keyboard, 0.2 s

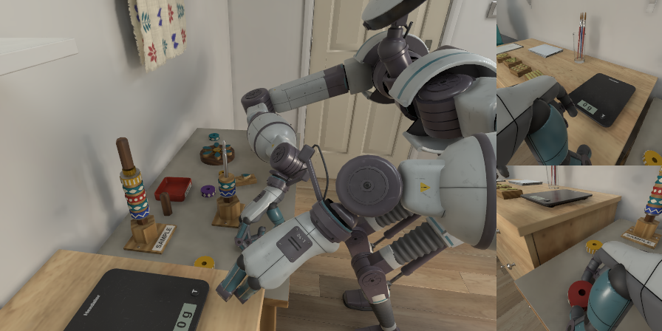R 29 597 575, 14 87 -46, -96 1 -29, 28, tips 24 24 136, 25 91 135, 9 54 91. L -12 422 352, -35 87 35, 69 -1 72, 36, tips 23 -19 141, 23 -97 143, 8 -54 93. Camera 605, -1 50 86, 100 2 0

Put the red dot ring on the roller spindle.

R> a3 r24 w5 x16 thumb 0 5 -2 index 0 -2 -1 middle 0 0 -1 L> x1
